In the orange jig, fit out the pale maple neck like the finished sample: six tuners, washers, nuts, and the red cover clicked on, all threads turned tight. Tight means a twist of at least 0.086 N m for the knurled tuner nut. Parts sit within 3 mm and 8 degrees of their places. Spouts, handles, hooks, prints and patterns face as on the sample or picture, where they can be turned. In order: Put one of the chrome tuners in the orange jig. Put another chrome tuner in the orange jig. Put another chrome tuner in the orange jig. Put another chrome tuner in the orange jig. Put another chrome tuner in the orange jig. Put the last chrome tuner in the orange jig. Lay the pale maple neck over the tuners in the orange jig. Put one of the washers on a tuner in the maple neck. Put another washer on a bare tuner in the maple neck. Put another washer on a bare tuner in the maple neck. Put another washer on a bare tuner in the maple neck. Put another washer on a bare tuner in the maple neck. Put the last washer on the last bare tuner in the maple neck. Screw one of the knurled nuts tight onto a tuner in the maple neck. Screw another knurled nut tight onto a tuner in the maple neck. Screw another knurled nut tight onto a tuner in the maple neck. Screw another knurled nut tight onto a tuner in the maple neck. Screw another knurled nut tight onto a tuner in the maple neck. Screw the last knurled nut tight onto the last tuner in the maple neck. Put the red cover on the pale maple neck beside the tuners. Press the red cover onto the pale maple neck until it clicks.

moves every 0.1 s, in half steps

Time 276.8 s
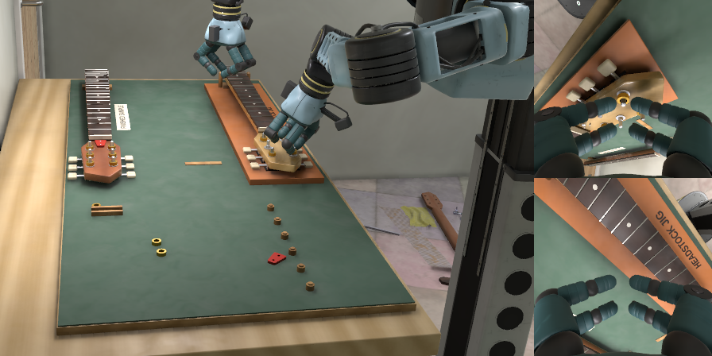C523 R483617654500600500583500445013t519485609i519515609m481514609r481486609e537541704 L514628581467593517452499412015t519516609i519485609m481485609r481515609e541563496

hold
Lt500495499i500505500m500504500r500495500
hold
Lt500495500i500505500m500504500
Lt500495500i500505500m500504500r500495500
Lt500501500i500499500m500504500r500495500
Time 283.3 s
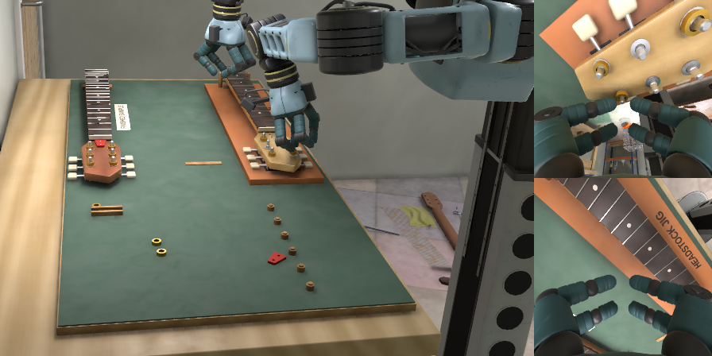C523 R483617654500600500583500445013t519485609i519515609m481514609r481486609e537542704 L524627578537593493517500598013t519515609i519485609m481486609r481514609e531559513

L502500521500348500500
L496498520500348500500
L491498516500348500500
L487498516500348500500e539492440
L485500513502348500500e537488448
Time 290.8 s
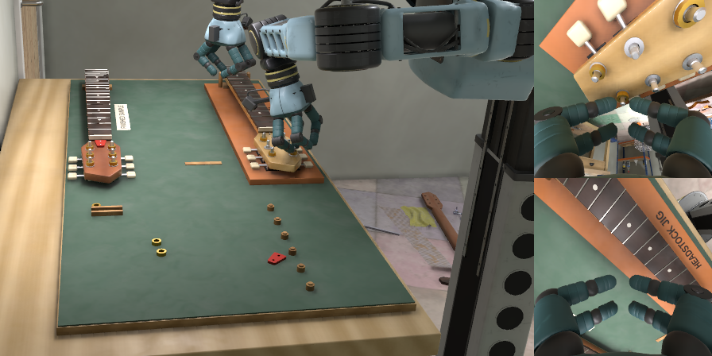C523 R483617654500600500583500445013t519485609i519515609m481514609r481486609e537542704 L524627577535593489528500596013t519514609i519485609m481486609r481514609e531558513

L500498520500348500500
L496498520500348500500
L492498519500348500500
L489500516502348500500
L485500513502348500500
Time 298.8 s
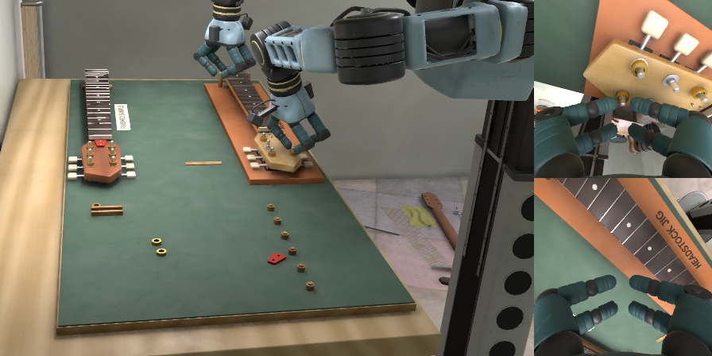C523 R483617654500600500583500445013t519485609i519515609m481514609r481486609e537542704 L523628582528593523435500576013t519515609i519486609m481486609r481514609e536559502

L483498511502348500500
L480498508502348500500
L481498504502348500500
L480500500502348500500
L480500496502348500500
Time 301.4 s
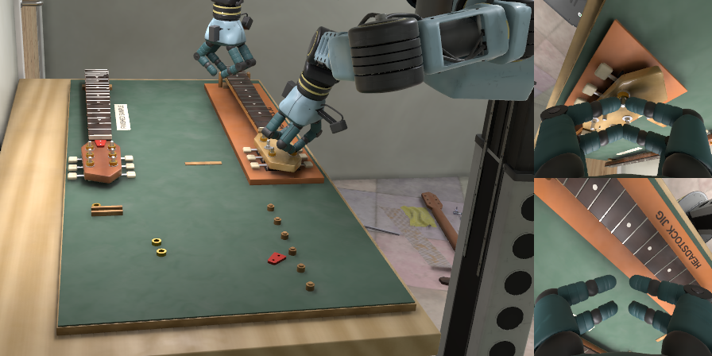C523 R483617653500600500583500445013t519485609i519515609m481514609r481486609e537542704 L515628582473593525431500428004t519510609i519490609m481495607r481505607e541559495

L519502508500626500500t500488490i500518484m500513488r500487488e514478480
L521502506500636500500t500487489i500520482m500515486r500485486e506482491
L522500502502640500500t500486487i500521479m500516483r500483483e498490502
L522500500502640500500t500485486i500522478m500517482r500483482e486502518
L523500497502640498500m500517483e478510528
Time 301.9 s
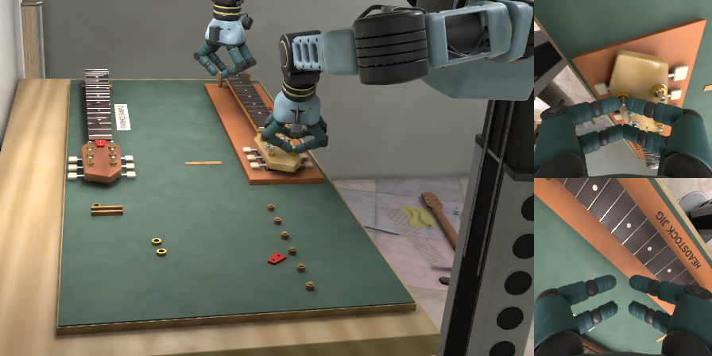C523 R483617654500600500583500445013t519485609i519515609m481514609r481486609e537542704 L520628583506593535401500517004t519510609i519490609m481495607r481504607e542556494

L522500492502642498500e472514537
L521500488502642498500e469512545
L518500483502642498500
L514500480500642498500
L510500480500642500500
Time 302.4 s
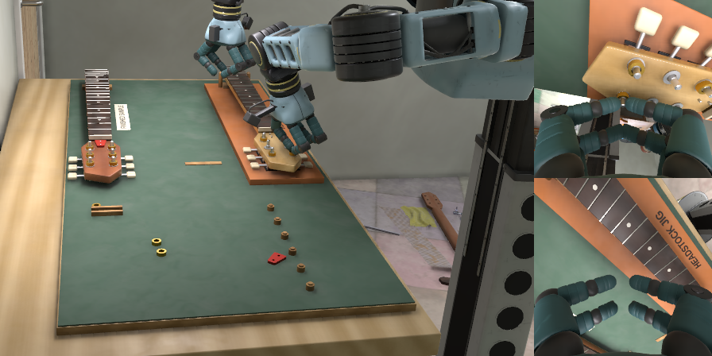C523 R483617654500600500583500445013t519485609i519515609m481514609r481486609e537542704 L524628580534593513463500593004t519510609i519490609m481495607r481504607e536558503

L506502479500640500500
L502502478500640500500
L496502479500640500500
L492502480498642500500e478482559
L489502482498638500500
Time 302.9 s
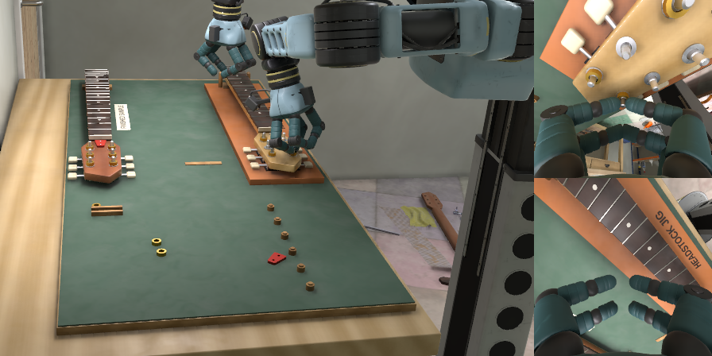C523 R483617653500600500583500445013t519485609i519515609m481514609r481486609e537542704 L523628575530593478559500581004t519510609i519490609m481495607r481504607e530558516

L487502485498634500500
L486502489498628498500
L485502493500622500500
L485502495500614500500
L486502499500608500500
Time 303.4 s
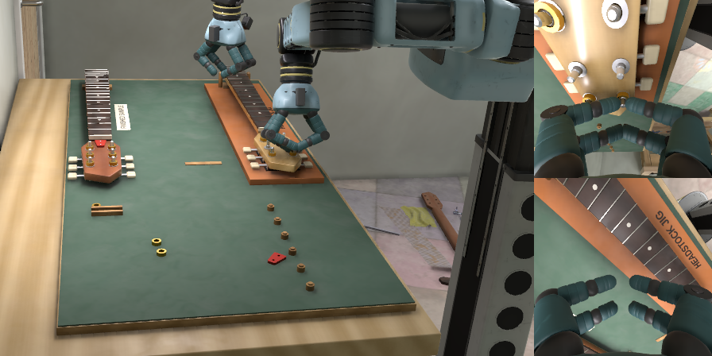C523 R483617653500600500583500445013t519485609i519515609m481514609r481486609e537542704 L519628573502593463600500505004t519510609i519490609m481495607r481504607e528553521

L487502502498600500500
L487502503498594500500
L489502504500586500500
L491502504500580500500
L493502505500572500500
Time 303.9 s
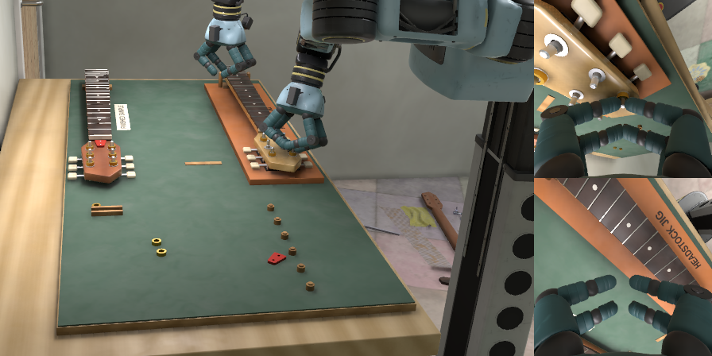C523 R483617654500600500583500445013t519485609i519515609m481514609r481486609e537542704 L516628574479593469583500444003t519509608i519490609m481495607r481504607e529550520

L494502507500566500500t500486488
L497500505500552500500t500492494i500513490m500509492r500490492
Lt500499500i500499500m500499500r500499500
Lt500502500i500498500m500498500r500502500
Lt500505500i500495500m500497500r500504500
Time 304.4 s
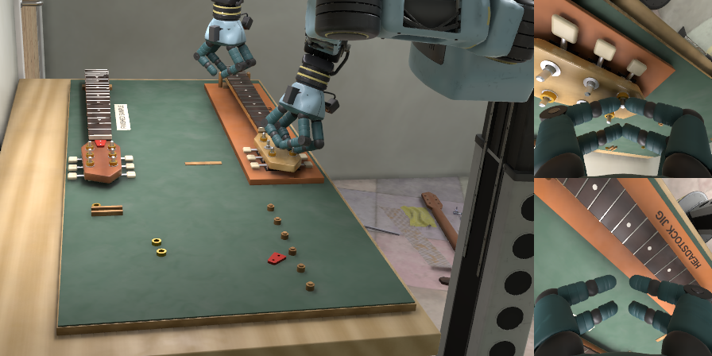C523 R483617654500600500583500445013t519485609i519515609m481514609r481486609e537542704 L515628575472593476565500424005t519510608i519489609m481492608r481506608e530548518

Lt500505500i500495500m500497499r500504499
Lt500502500i500497500m500495500r500506500
L502500498t500501500m500495501r500506501
hold
hold
Lm500498501
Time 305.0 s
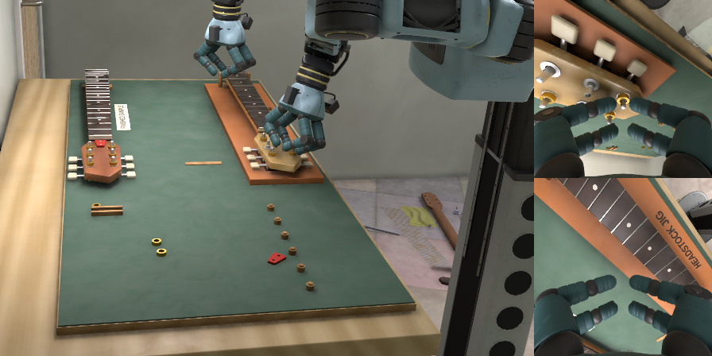C523 R483617654500600500583500445013t519485609i519515609m481514609r481486609e537542704 L515629575472593476565500424013t519514609i519485609m481486608r481514608e530548518

hold
hold
L498490489504492503500t500500501
L496482481509480506500t500502501i500498500m500498501r500503501
L491478465516462509500
L485478452524446511500m500498500
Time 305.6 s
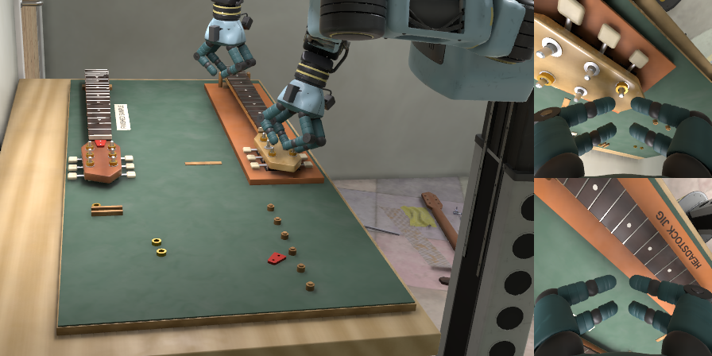C523 R483617654500600500583500445013t519485609i519515609m481514609r481486609e537542704 L513626571472593477574506433016t519516609i519484609m481484609r481516609e531547514

L480480439534426515500r500501500
L476484428540410516500
L473488421543396517500e558510404
L474492419546390515500e566514407
L473496421547386511500e568518416
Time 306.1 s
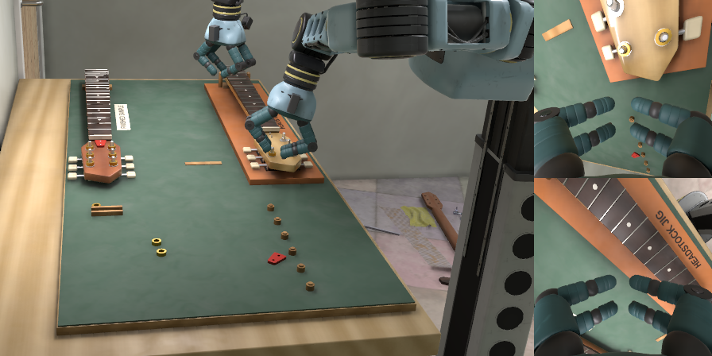C523 R483617653500600500583500445013t519485609i519515609m481514609r481486609e537542704 L508623557474596487596526500017t519516609i519483609m481483609r481517609e541548495

L472498425547386510500e568524428
L470498429545384507500e563522439
L469500430544384505500e559520449
L468502434544384503500
L466502436545384501500
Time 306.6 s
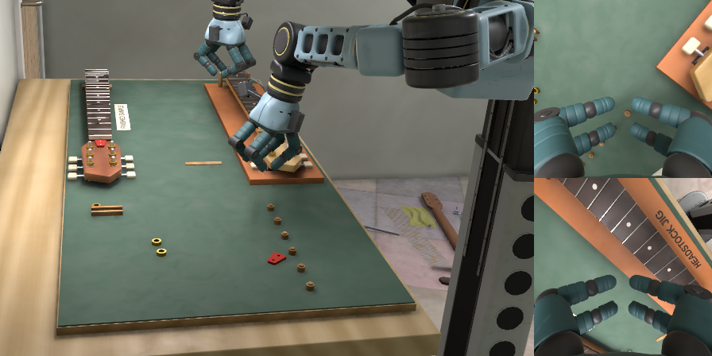C523 R483617653500600500583500445013t519485609i519515609m481514609r481486609e537542704 L501623542476597499560516579017t519516609i519483609m481483609r481517609e555553482

L463502440544384497500
L461500439542384492500
L457500440543384490500
L453500441541384488500
L451500441542384486500e507502495
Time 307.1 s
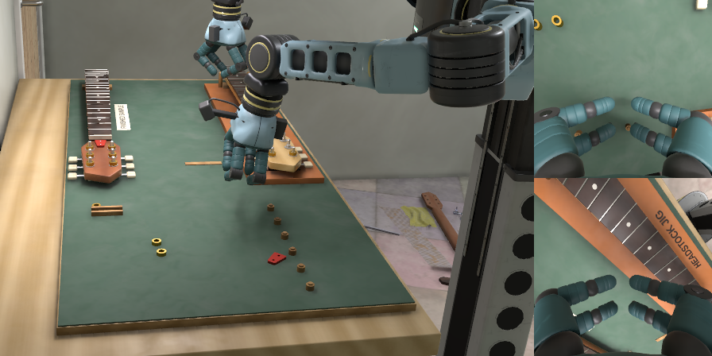C523 R483617653500600500583500445013t519485609i519515609m481514609r481486609e537542704 L492624530479597510479485597017t519516609i519483609m481483609r481517609e563556477

L447500440540384484500
L443500437538384481500
L441502437539384477500
L440504435538386475500
L439506430538386473500
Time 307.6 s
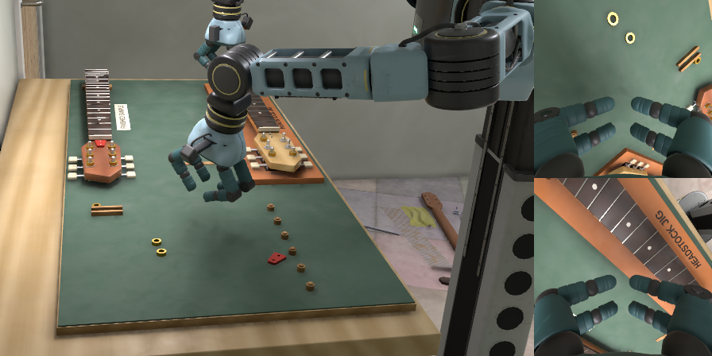C523 R483617653500600500583500445013t519485609i519515609m481514609r481486609e537542704 L480625517481596522413473541017t519516609i519483609m481483609r481517609e561557478

L439510428537388471500
L441514429535392468500
L448520436531404469500
L454522444526420473500
L466528456518440479500
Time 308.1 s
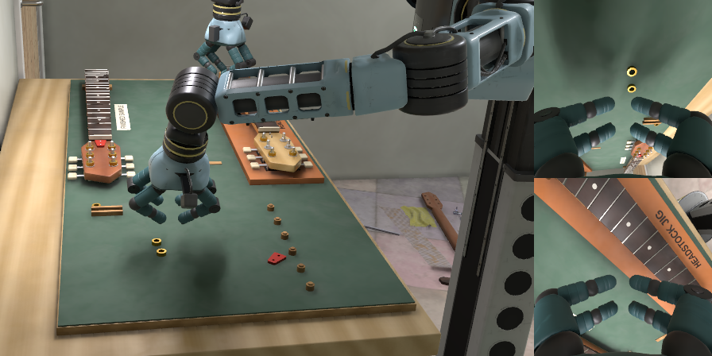C523 R483617653500600500583500445013t519485609i519515609m481514609r481486609e537542704 L468628503484593532405494469017t519516609i519483609m481483609r481517609e554561483

L476530469513456486500
L487522481506474493500
hold
hold
hold
hold
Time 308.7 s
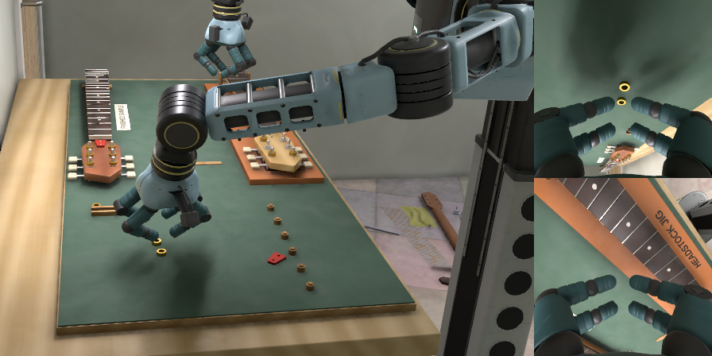C523 R483617653500600500583500445013t519485609i519515609m481514609r481486609e537542704 L465632500483593533411500455017t519516609i519483609m481483609r481517609e550564487

hold
hold
hold
hold
L504498503
hold
hold
L502498502
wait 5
L502508502
L499518504502500498500
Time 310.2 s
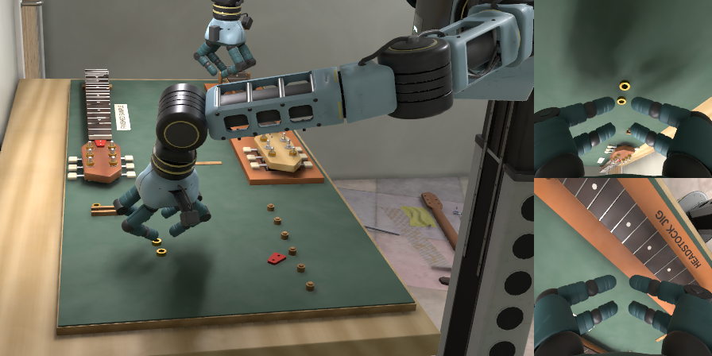C523 R483617653500600500583500445013t519485609i519515609m481514609r481486609e537542704 L465632500483593533411499455017t519516609i519483609m481483609r481517609e550564487

L497526504
L500530502
L502526500
L502518500
hold
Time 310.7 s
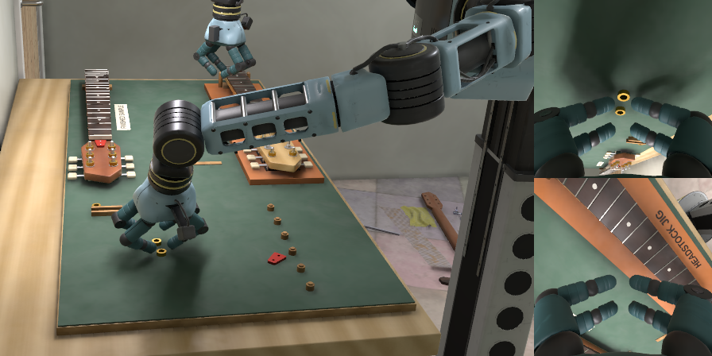C523 R483617653500600500583500445013t519485609i519515609m481514609r481486609e537542704 L465638500484593534411501455017t519516609i519483609m481483609r481517609e548566489

hold
hold
Lt500495500i500505500m500505500r500495500
hold
L504498501t500495500i500505500m500505500r500495500
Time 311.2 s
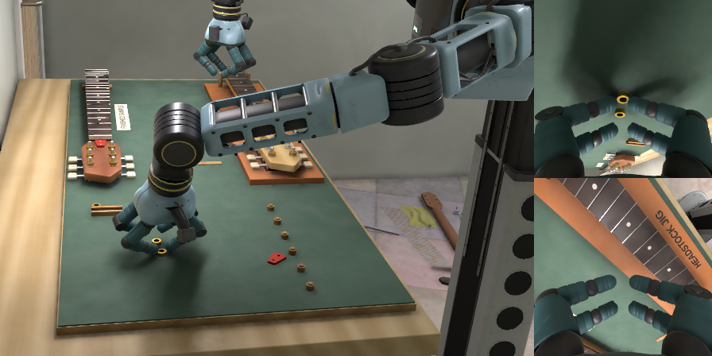C523 R483617653500600500583500445013t519485609i519515609m481514609r481486609e537542704 L464638500484593534411501455009t519512610i519487609m481487609r481513609e548567489

Lt500495500i500505500m500505500r500495500
Lt500495500i500505500m500505500r500495500
Lt500500499i500500499m500505500r500495500
Li500499499m500505500r500495500
Lt500498498i500502498m500500499r500499499
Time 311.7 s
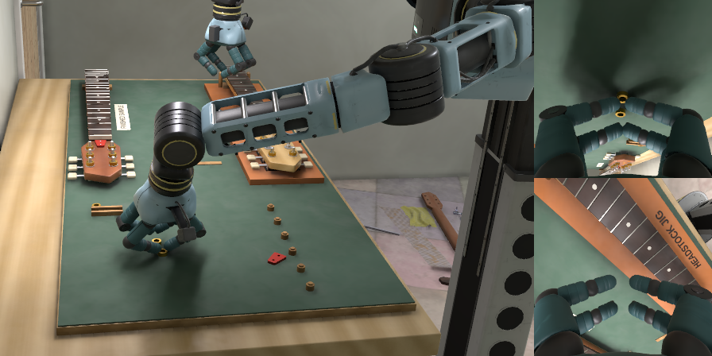C523 R483617653500600500583500445013t519485609i519515609m481514609r481486609e537542704 L465638500484593534411501455005t519510609i519489609m481493609r481507610e548567489

Lt500496498i500505497m500502497r500498497
Lt500494497i500507496m500504495r500496495
Li500508496m500505496r500495496
Lr500496497
Lt500496497i500507496m500503498r500497498
Lt500496498m500502499r500498499
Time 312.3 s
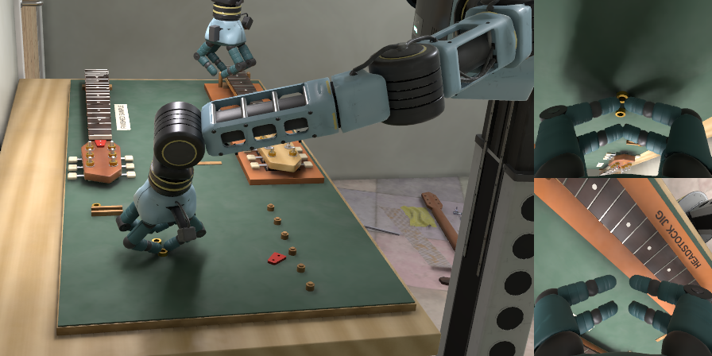C523 R483617653500600500583500445013t519485609i519515609m481514609r481486609e537542704 L465638500484593534411501455004t519509609i519489609m481494607r481506607e548567489

Lt500497499i500504498m500500501r500499500
hold
Lt500497498i500505497m500501499r500499499
L504494503t500496497i500506496m500503498r500498498
L505484505500498500500i500507496r500497498
L507470514500496500500m500503498
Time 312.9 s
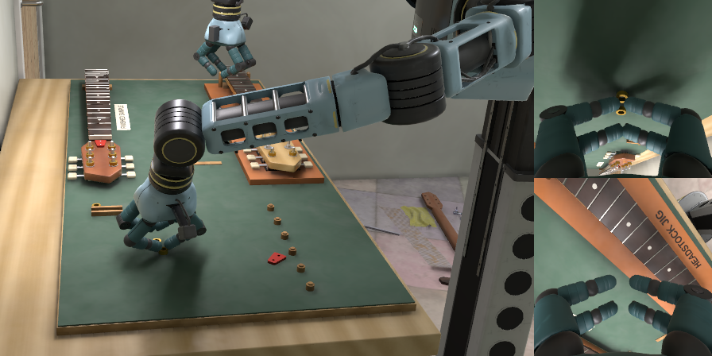C523 R483617653500600500583500445013t519485609i519515609m481514609r481486609e537542704 L465637501484593533411501454004t519509609i519489609m481494608r481506608e548566489

L515454527500494500500t500497498i500505497m500501499r500499499e517468479
L524446552500488500500e526460471
L534442576498484500500e535460468
L544446597498478498500
L549450612498476498500i500506496m500502499r500498499
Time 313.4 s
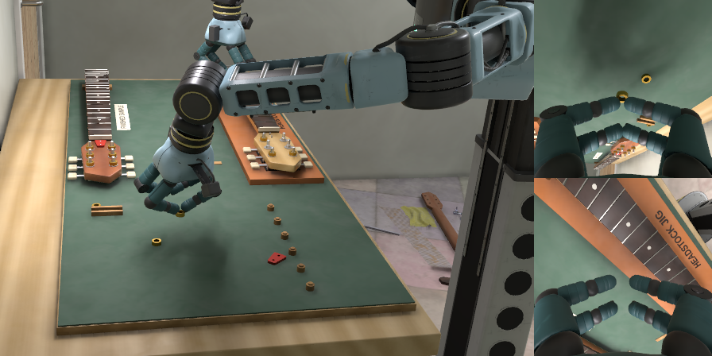C523 R483617653500600500583500445013t519485609i519515609m481514609r481486609e537541704 L470626514480593530416500445004t519509609i519489610m481493608r481506608e554559483

L553458623500474498500t500496497i500507495m500503498r500497498
L556464628500474498500
L555470630500472500500t500495497i500508494m500504497r500496497
L557476630500472500500
L557482630500472500500e474482519
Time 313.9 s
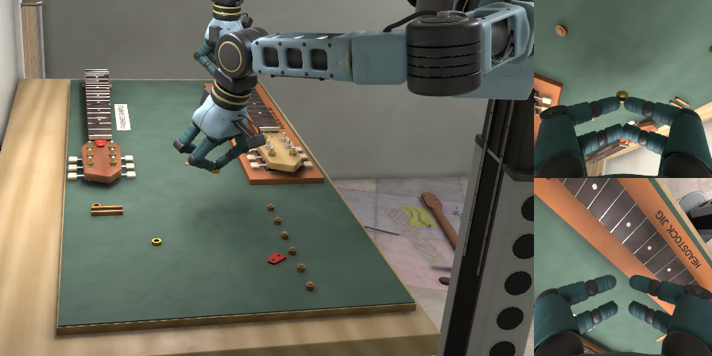C523 R483617653500600500583500445013t519485609i519515609m481514609r481486609e537541704 L481620540475594525429500429003t519509609i519489610m481494607r481506607e556555481

L557484630502472500500e464482527
L557490630502472500500e451482541
L559492630502470500500
L558496628502470500500
L558498626504472501500
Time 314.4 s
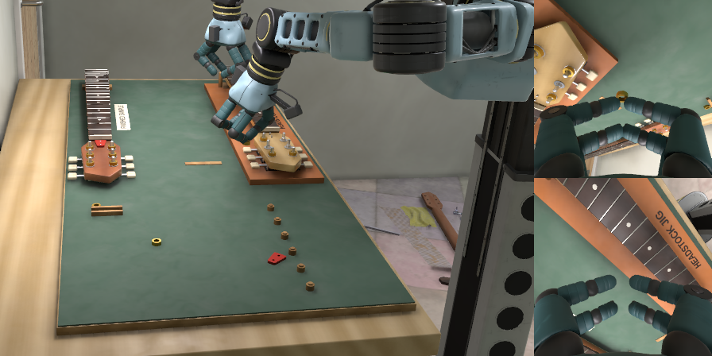C523 R483617653500600500583500445013t519485609i519515609m481514609r481486609e537542704 L493618567470593519446499416003t519509609i519489610m481494607r481506607e546551489

L554502617504474501500
L548506604504476501500
L540510586502480500500
L532510566502486500500
L522510541502490500500t500496497i500507495m500503498r500497498
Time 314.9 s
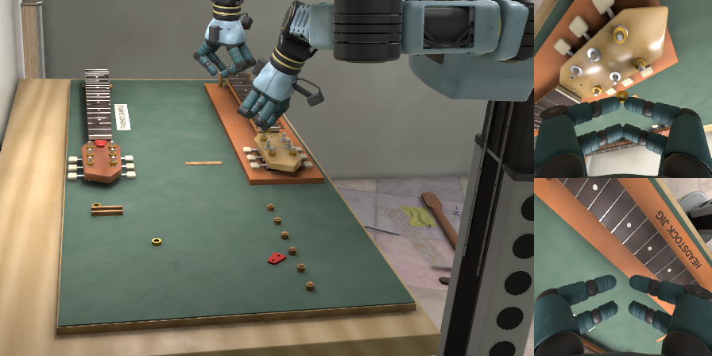C523 R483617654500600500583500445013t519485609i519515609m481514609r481486609e537542704 L501620587466593515459500409003t519509609i519489610m481494607r481506607e535552504

L512506521t500497498i500505496m500501499r500499499
L507502506502498500500i500505497m500501500
Lm500501500
Lr500499500
Lm500501500
hold
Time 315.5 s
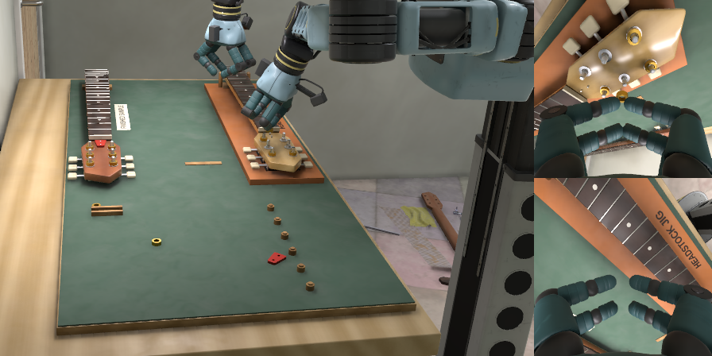C523 R483617654500600500583500445013t519485609i519515609m481514609r481486609e537542704 L502620588466593515460501408003t519509609i519489610m481493608r481507608e534553506

hold
hold
hold
L501500496
hold
hold
L502500498
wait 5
L503506496e500498500
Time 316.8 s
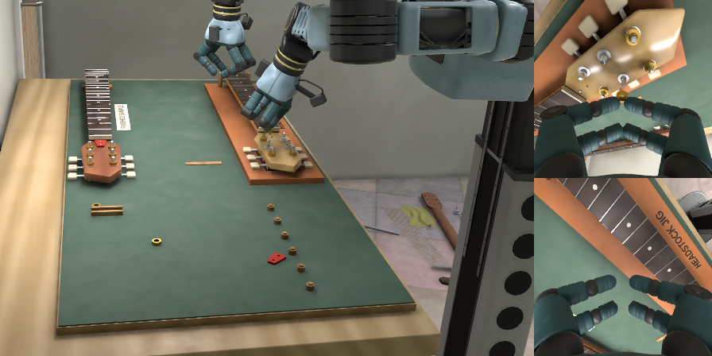C523 R483617654500600500583500445013t519485609i519515609m481514609r481486609e537542704 L502620588466593515460501408003t519509609i519489610m481493608r481507608e534553506

L503512496e500502500
Re496498497 L503516496e502502502
L503516496
L503516496
L502516498
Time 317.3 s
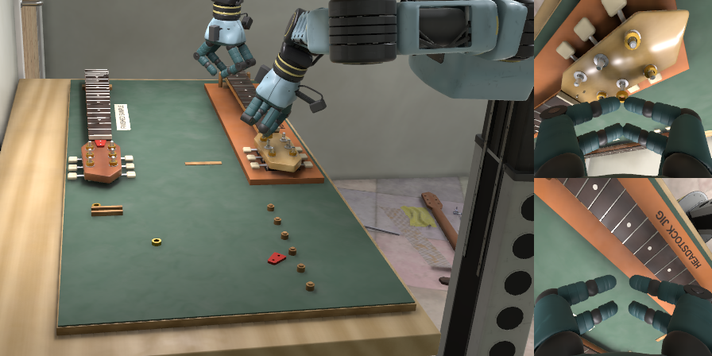C523 R483617654500600500583500445013t519485609i519515609m481514609r481486609e537542704 L502624588466593515460501408003t519509609i519489610m481493608r481507608e534554506

L502514498
L502514498
L502516498
L502516498
L502512498
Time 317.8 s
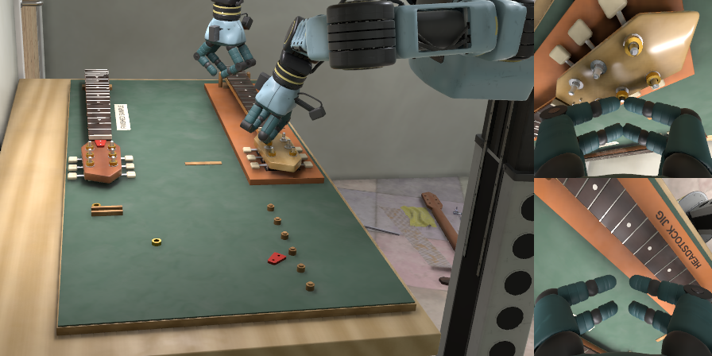C523 R483617654500600500583500445013t519485609i519515609m481514609r481486609e537542704 L502627588466593515460501408003t519509609i519489610m481493608r481507608e534556506

hold
Lm500501499
Li500506495m500502498r500498498
Li500507495r500497498
Lt500496498m500503498
L504502501500516502500t500495497i500509493m500505496r500495496
L507502507500544502500i500510493r500495496
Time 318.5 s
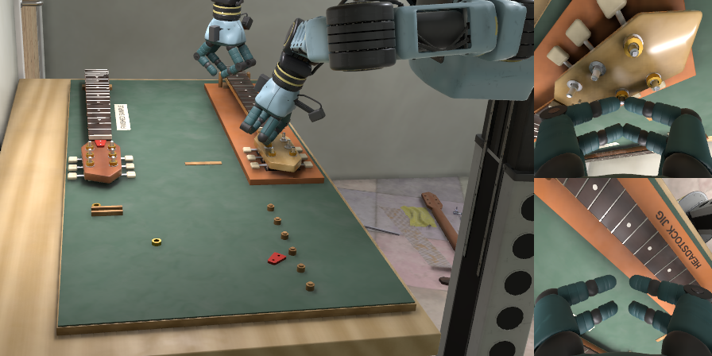C523 R483617654500600500583500445013t519485609i519515609m481514609r481486609e537542704 L502627588466593516459500409003t519509609i519489609m481494607r481506608e534556506

L512502511500580502500m500505496r500495496
Re498498498 L518502514500614500500e513488476
L522502513500638500500
L525502509500650500500
L527500506502652500500
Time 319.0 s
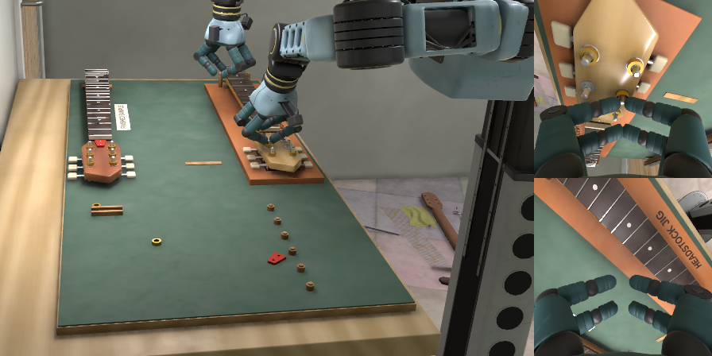C523 R483617654500600500583500445013t519485609i519515609m481514609r481486609e537541704 L505628591487593533407500464003t519509609i519489609m481494607r481506607e536554503

L527500499504652501500
L526500493504654501500
L525500489502654498500
L522500484502654498500
L518500479500654498500
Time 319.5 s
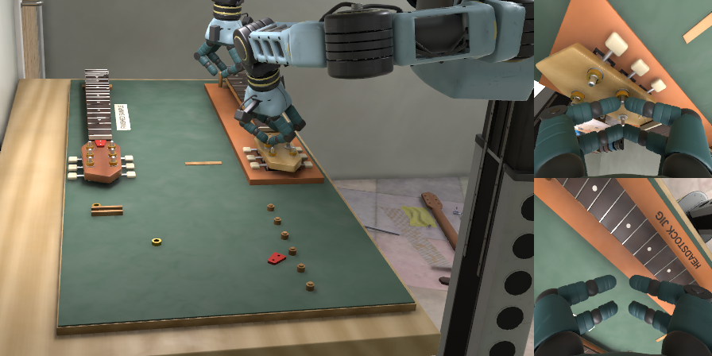C523 R483617654500600500583500445013t519485609i519515609m481514609r481486609e537541704 L511628590524593527426500567003t519509609i519489609m481494607r481506607e533559509

L515500477502654498500
L509500475500654500500
L503500474500654498500e479492573
L499500475500654500500e482484570
L493500476498654500500
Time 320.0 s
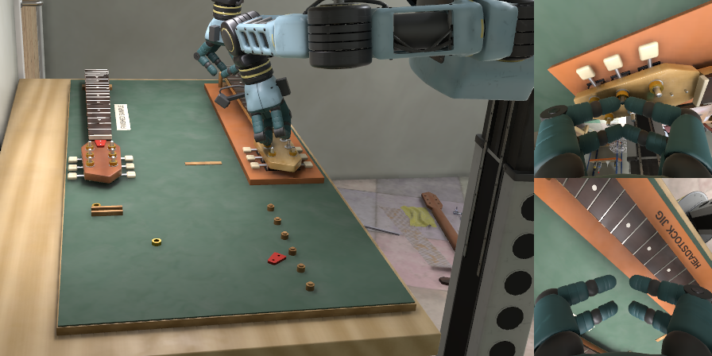C523 R483617653500600500583500445013t519485609i519515609m481514609r481486609e537541704 L513628584535593491526500597003t519509609i519489609m481494607r481506607e528559523

L488500479498654500500
L483500482498654500500
L480500488498654500500
L477500491498654500500
L476500497498654500500
